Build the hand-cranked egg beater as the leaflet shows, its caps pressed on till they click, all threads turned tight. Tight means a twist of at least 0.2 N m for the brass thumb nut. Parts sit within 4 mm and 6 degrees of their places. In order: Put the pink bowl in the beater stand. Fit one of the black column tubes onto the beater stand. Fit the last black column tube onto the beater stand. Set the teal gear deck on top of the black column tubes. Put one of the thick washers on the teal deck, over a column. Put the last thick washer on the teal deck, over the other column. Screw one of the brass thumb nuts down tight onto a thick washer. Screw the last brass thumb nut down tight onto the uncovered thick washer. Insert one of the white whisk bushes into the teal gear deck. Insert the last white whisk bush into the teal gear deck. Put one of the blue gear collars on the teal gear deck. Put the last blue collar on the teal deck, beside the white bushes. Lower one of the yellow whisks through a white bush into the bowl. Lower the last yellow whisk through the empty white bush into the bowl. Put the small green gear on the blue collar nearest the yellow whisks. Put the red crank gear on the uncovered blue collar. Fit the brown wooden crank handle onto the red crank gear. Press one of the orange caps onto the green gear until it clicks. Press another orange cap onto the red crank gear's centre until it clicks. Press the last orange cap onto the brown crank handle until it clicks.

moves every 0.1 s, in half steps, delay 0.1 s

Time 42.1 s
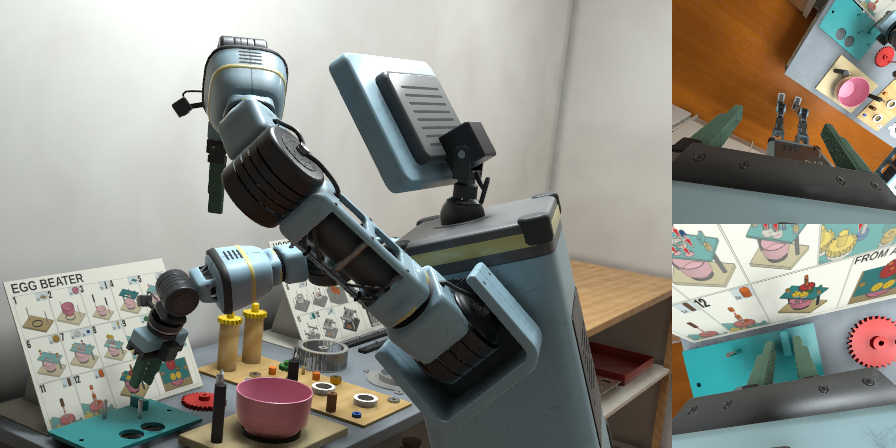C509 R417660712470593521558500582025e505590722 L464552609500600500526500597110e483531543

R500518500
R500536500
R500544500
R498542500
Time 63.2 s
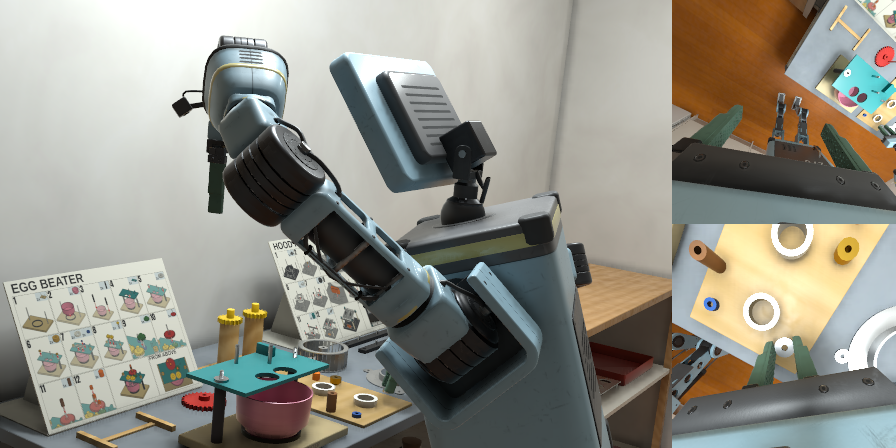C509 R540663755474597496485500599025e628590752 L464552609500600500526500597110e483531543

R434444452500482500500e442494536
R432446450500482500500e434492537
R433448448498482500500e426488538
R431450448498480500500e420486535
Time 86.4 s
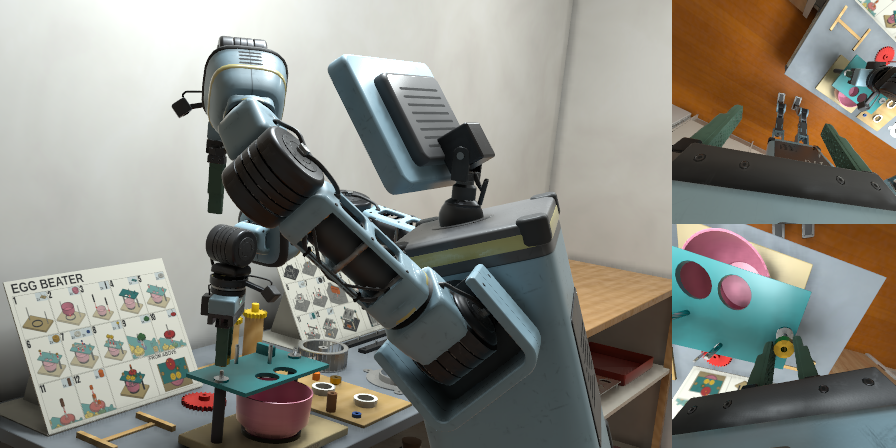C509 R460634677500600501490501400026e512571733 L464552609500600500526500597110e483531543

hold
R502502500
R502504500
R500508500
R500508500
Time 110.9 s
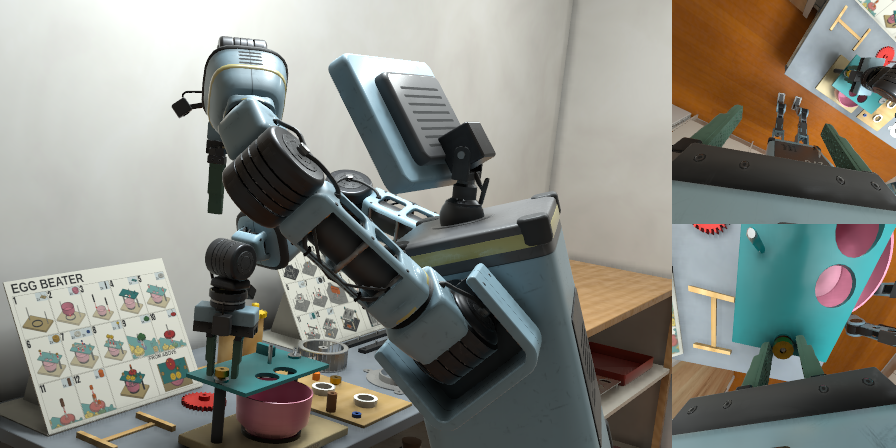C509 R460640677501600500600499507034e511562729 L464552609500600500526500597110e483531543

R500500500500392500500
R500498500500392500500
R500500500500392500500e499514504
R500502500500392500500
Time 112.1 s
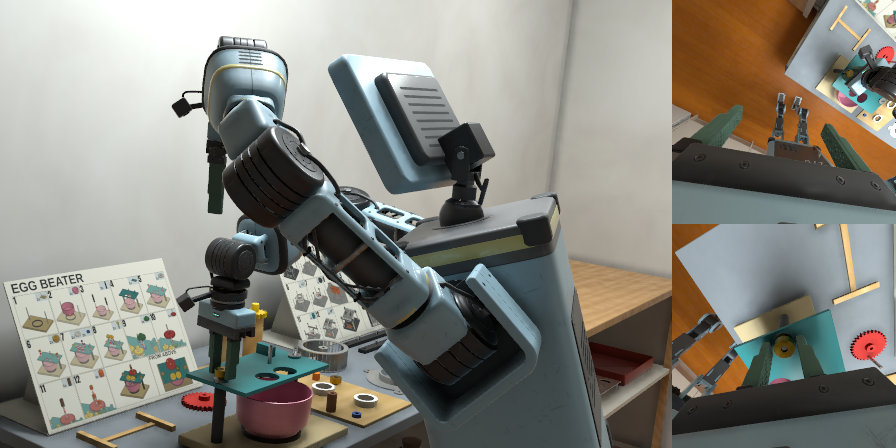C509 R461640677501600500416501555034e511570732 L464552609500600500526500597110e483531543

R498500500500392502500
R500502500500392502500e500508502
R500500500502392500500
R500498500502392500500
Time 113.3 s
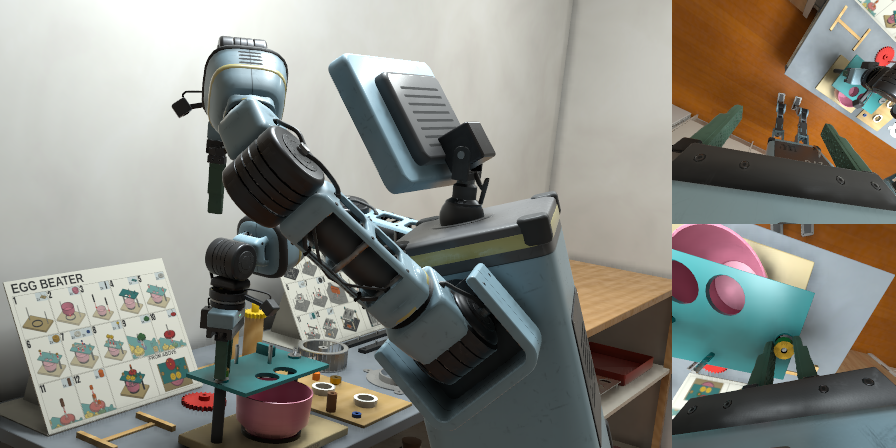C509 R460640677500600500489500401024e511573733 L464552609500600500526500597110e483531543

hold
R500500500500548500500
R500500500500594500500
R500500500500608500500e500492498
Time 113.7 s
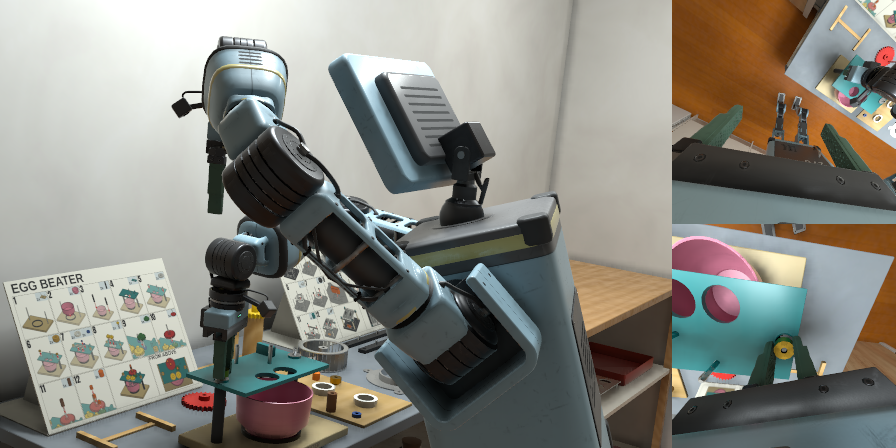C509 R460640677500600500447501415024e511574733 L464552609500600500526500597110e483531543

R500500500500608500500
R500500500500608500500e500490498
R500500500500610500500
R500500500500610500500e502488500
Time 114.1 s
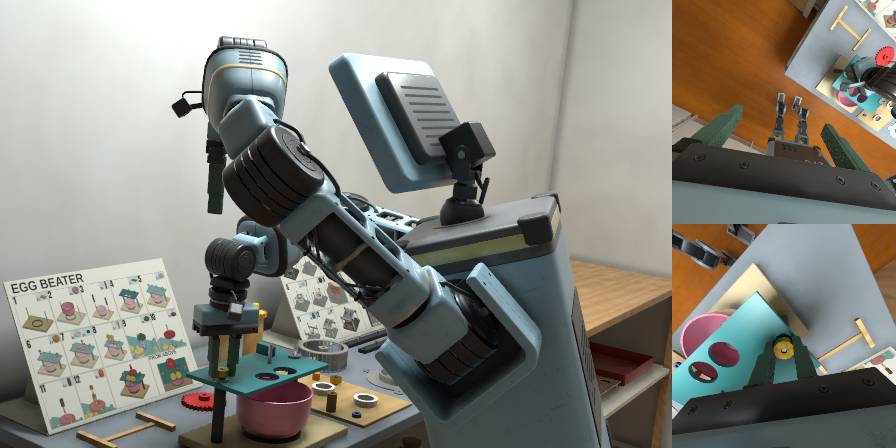C509 R460640677501600501404501472024e511572732 L464552609500600500526500597110e483531543

R502500502500608500500
R502500502500608500500
R502500500500610500500e502490500
R502500500500610500500
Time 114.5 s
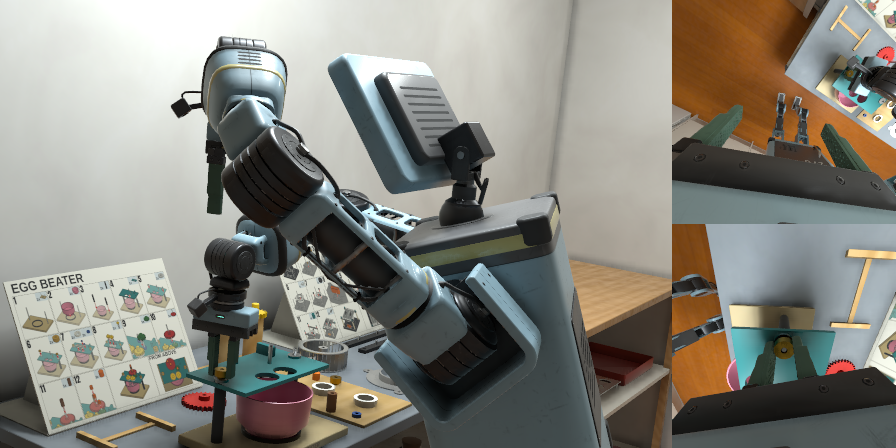C509 R460640677501600500415500552024e511570732 L464552609500600500526500597110e483531543

R502500500500604500500
R502500500500580500500e500492498
R502500500500556500500
R502500500500546500500
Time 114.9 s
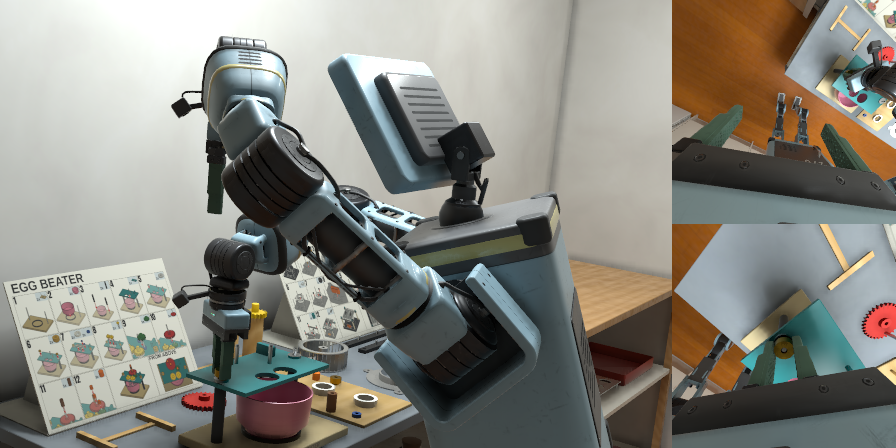C509 R460640677501600500461500592024e511568731 L464552609500600500526500597110e483531543

R502500500500542500500
R500500500500488500500
R500500500500472500500
hold
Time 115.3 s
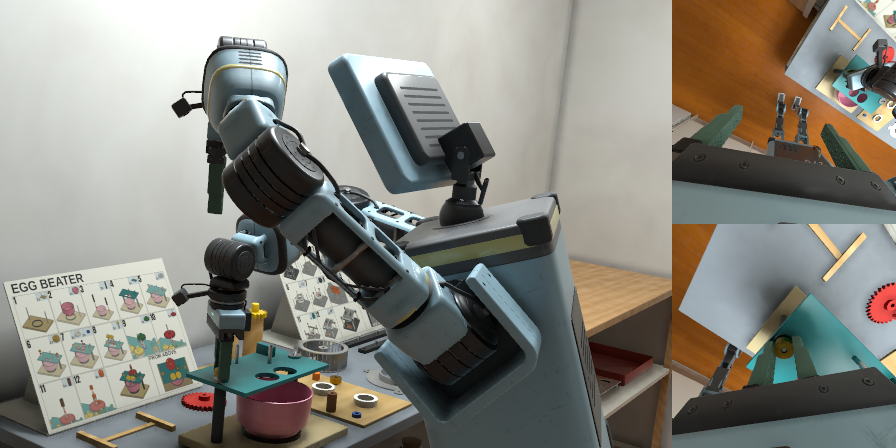C509 R460640677501600500465500594024e511569732 L464552609500600500526500597110e483531543

hold
hold
R500500500500508500500
R500500500500514500500
R500500500500512500500
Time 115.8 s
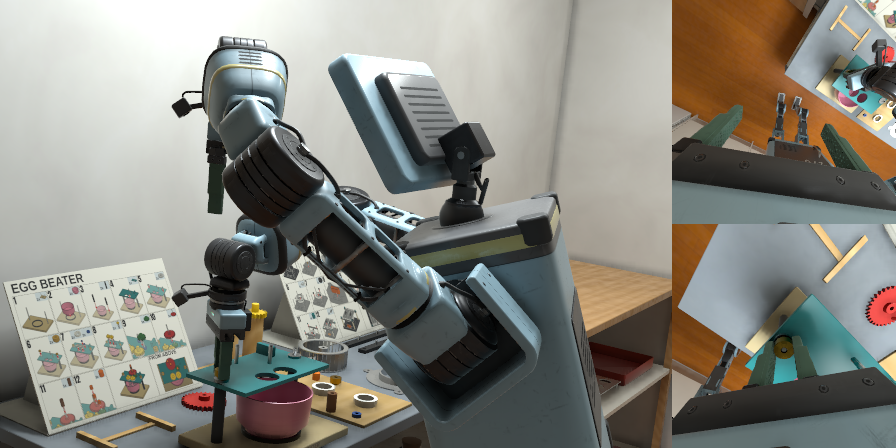C509 R460640677501600500469500595024e511569732 L464552609500600500526500597110e483531543

hold
hold
R500500500500504500510
R500500500500504500509
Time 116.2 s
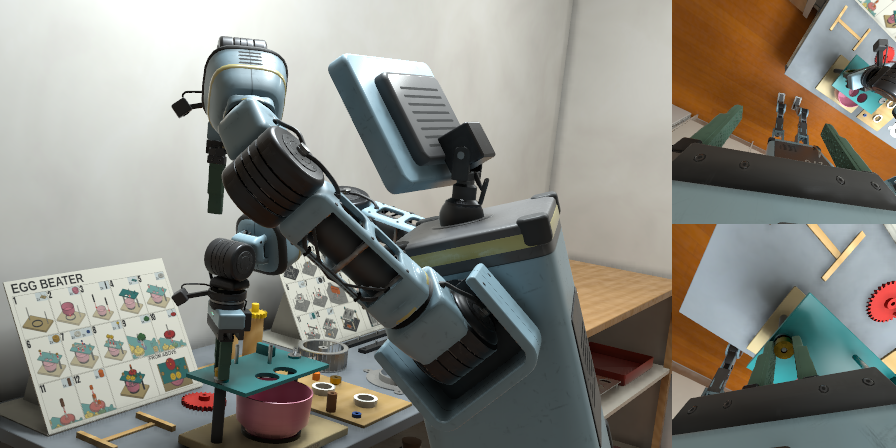C509 R460640677501600500471500596028e511569732 L464552609500600500526500597110e483531543

R500500500500502500500
hold
R500496500e500490498
R500474500
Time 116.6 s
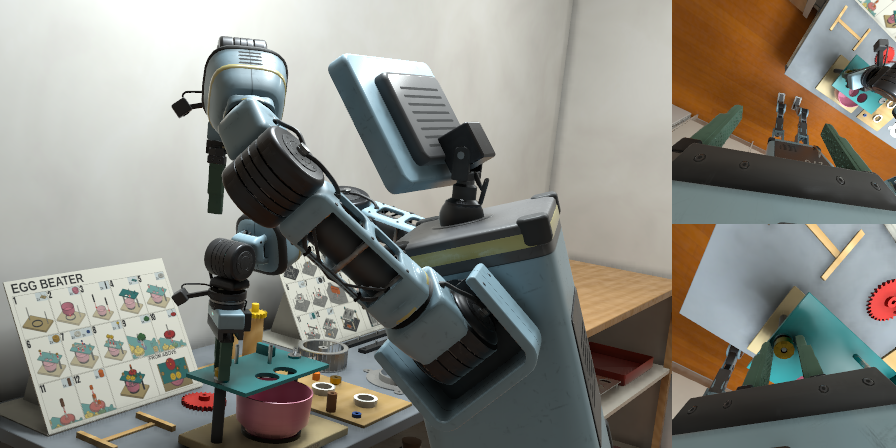C509 R460640677501600500472500596033e511568731 L464552609500600500526500597110e483531543

R503448505500498500503
R513432526500492500500
R526434548500484500500
R538452572500478500500e554478558
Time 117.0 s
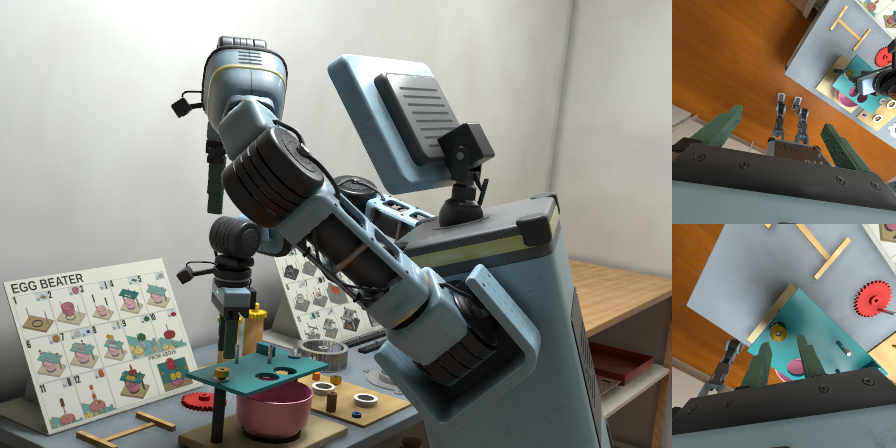C509 R463627682500600500466500594036e516562737 L464552609500600500526500597110e483531543

R546474589500472500500e565492568
R549494596500470498500e573504571
R549506596500470498500e575514567
R549516596500470500500e578520561
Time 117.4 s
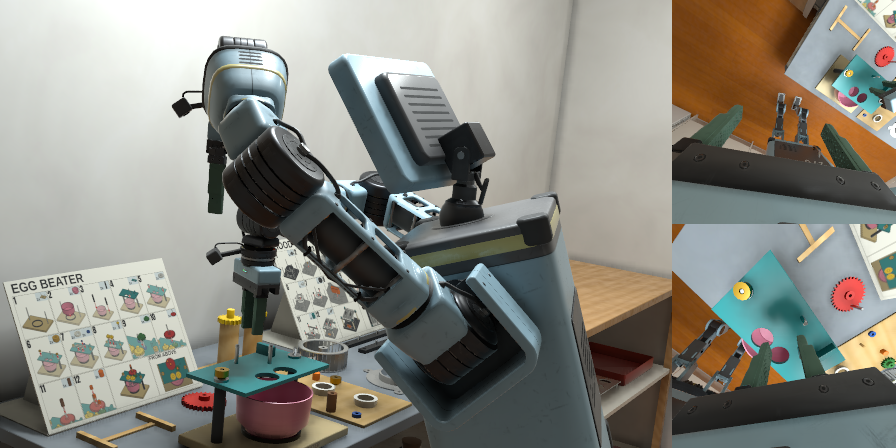C509 R474624703501600500446500584036e532563752 L464552609500600500526500597110e483531543

R549520594500470500500e581522556
R549526594500470500500
R549532594502470498500
R547532594502470500500
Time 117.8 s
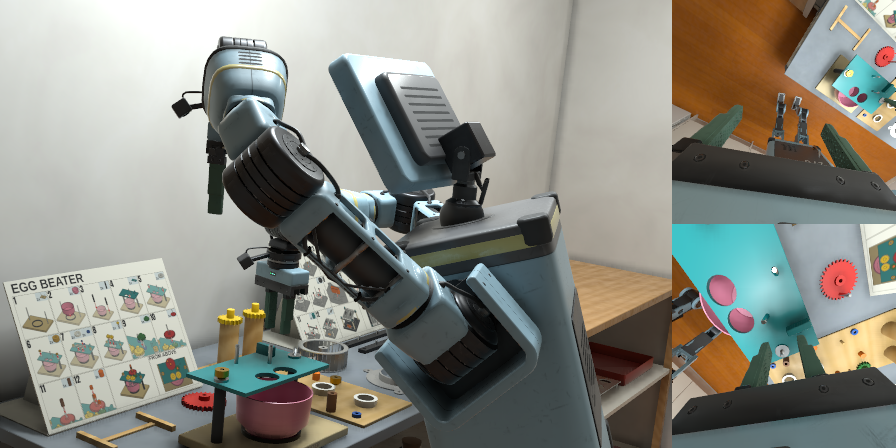C509 R486630723500600500428500569036e551569763 L464552609500600500526500597110e483531543

R548534592500470500500
R548536590500472500500
R546538589500472498500e572522516
R546542589502470498500e569518512
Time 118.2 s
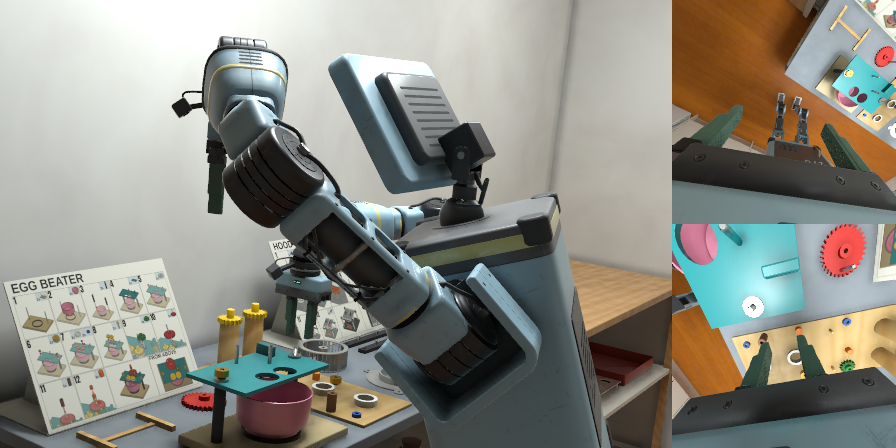C509 R497638743500600499414501551036e569575768 L464552609500600500526500597110e483531543

R544542589502470500500
R546546587500472500500
R546546587500472500500
R545550585502472500500
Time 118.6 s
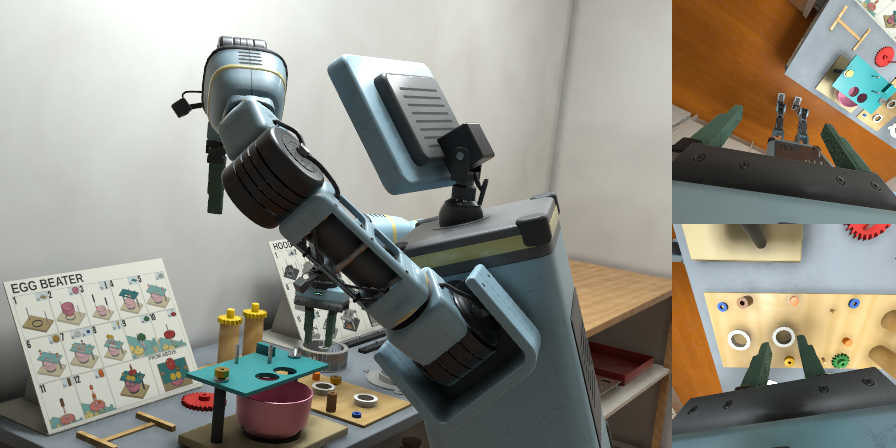C509 R507648762500600499405501531036e582581769 L464552609500600500526500597110e483531543

R541552582502474500500
R538552574500476500500
R534552563500478500500
R522546542502486500500
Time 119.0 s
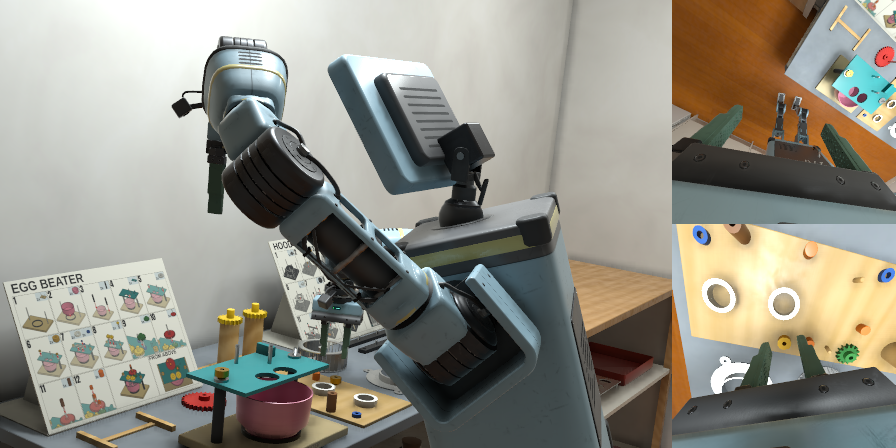C509 R516660778500600499401501513036e589584768 L464552609500600500526500597110e483531543

R511536520502494500500
R503520506
R500510502
R498504500500500500500
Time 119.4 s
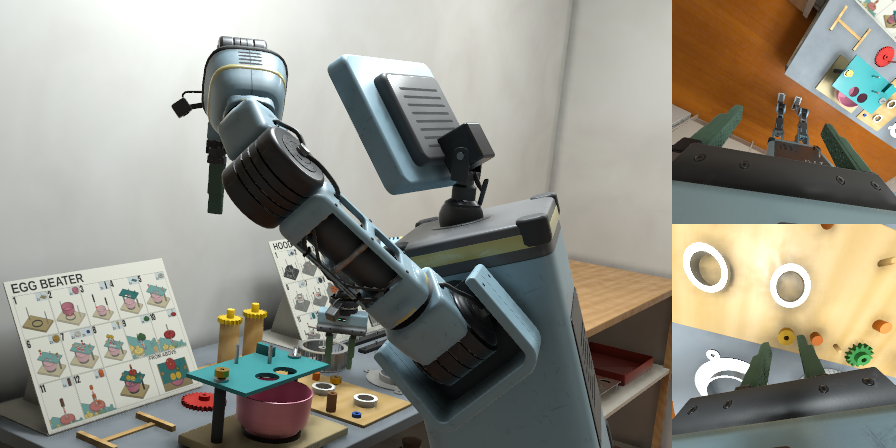C509 R517665781500600499401500510036e588584768 L464552609500600500526500597110e483531543

hold
hold
R498504502
R495512505500498500500
R497520504
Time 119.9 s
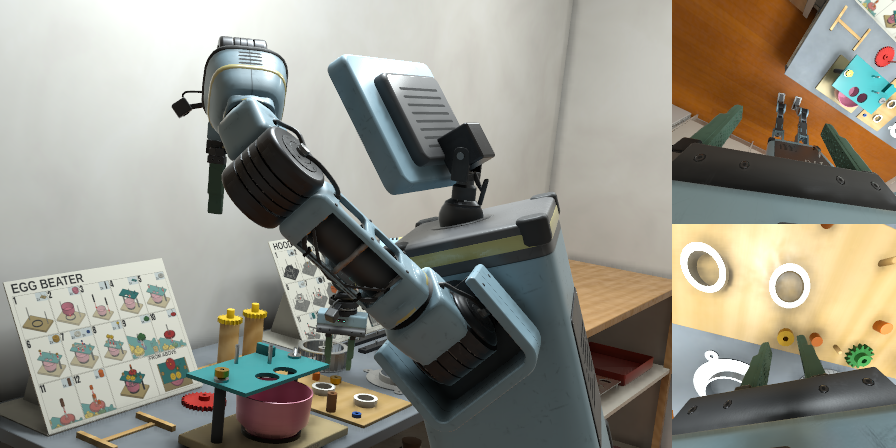C509 R517666781500600499401500510036e587584768 L464552609500600500526500597110e483531543

R500524500
R500526500
R500524500
R498518500
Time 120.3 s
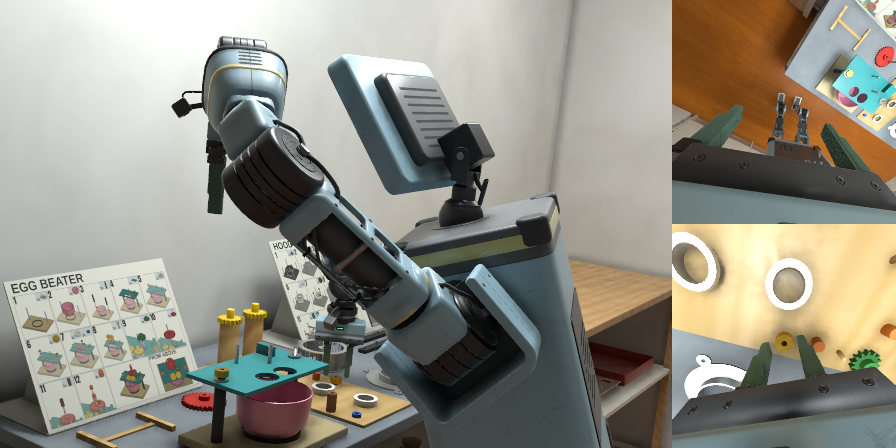C509 R517672782500600499400501509036e585585768 L464552609500600500526500597110e483531543

R500512500
hold
hold
R500500500500500500464
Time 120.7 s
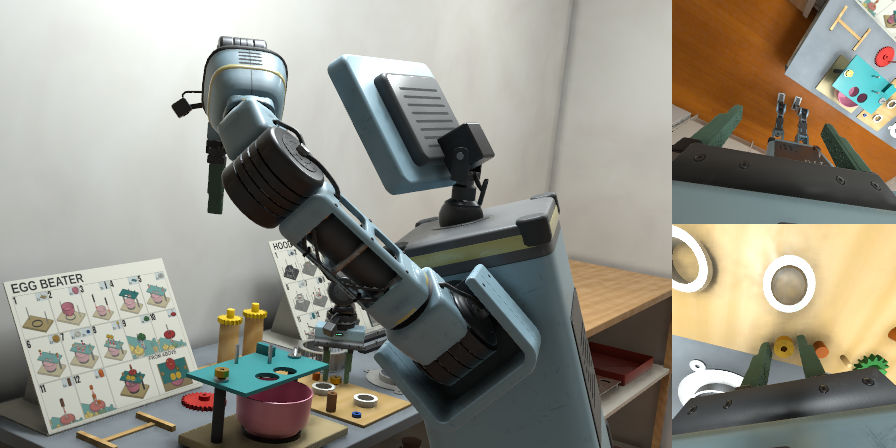C509 R517674782500600499400500509036e584585768 L464552609500600500526500597110e483531543

Re500494500
hold
hold
R500500500
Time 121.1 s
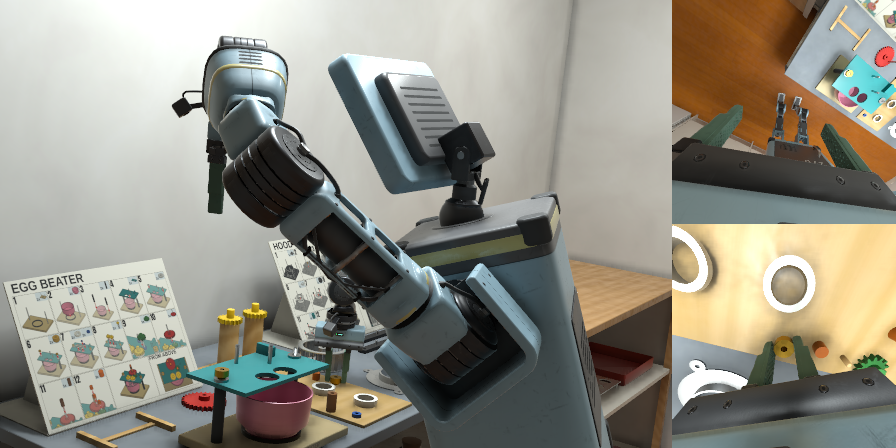C509 R517674782500600499400500509026e584585768 L464552609500600500526500597110e483531543

hold
hold
R497478492500494500500
R493456481500488500500
R487448464500480500500
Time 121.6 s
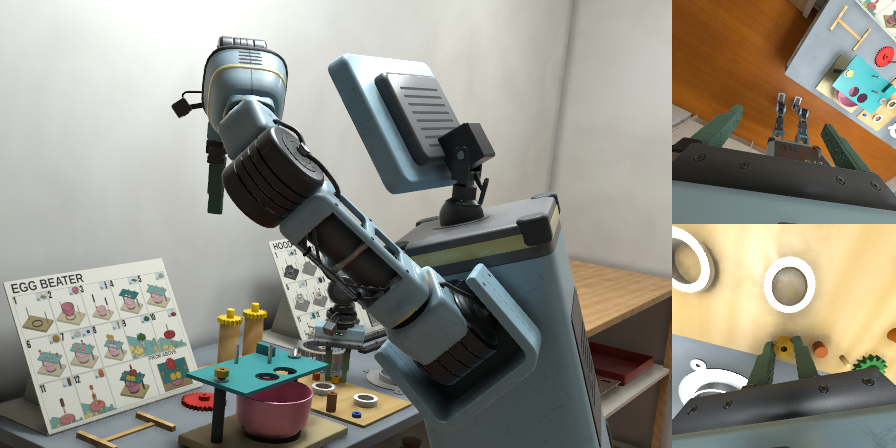C509 R516670780500600499400500506026e585584768 L464552609500600500526500597110e483531543

R483448451500474500500
R479450447500470500500
R478452444500466500500
R476456442500466500500
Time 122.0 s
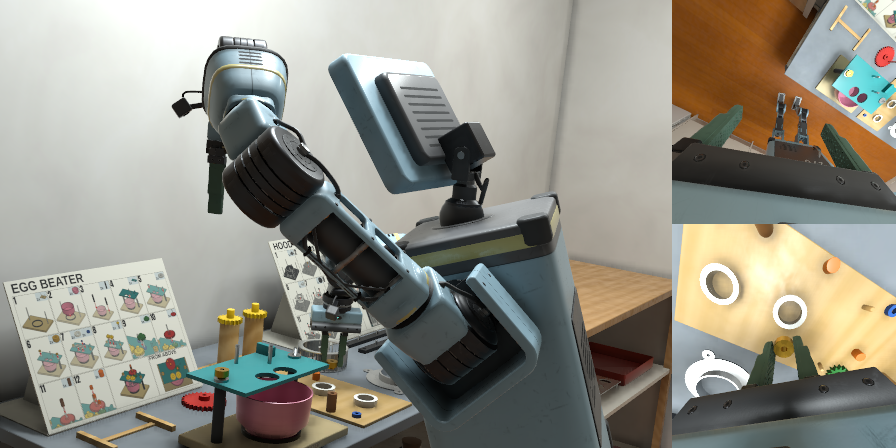C509 R511658768500600500402500482026e585583768 L464552609500600500526500597110e483531543

R478458440500466500500
R478458440498466500500e476486501
R478460442498466500500e472482500
R478462442500466500500
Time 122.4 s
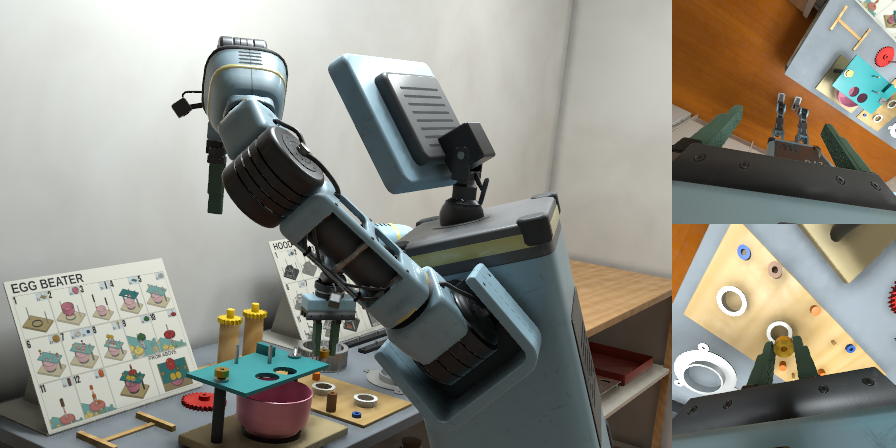C509 R506648756500600500410500457026e581580769 L464552609500600500526500597110e483531543

R478464442500466500500
R478464442500466500500
R478464442500466500500
R478466442500466500500
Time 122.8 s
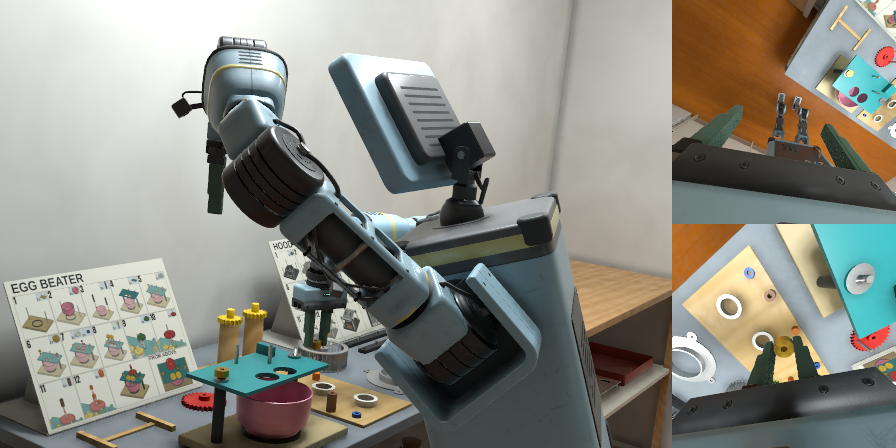C509 R501640743500600500424500435026e573577768 L464552609500600500526500597110e483531543

R476468442500466500500
R478470442500466500500e453472489
R478472442498468500500e451474487
R479476447498470500500
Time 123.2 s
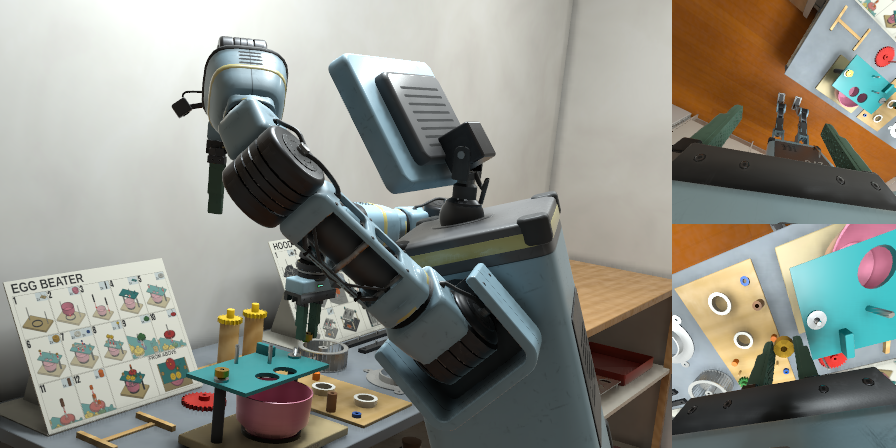C509 R496634730500600500443500418026e563572766 L464552609500600500526500597110e483531543

R482484453500472500500
R488498468500480500500
R495512481500490500500
R497514494500496500500
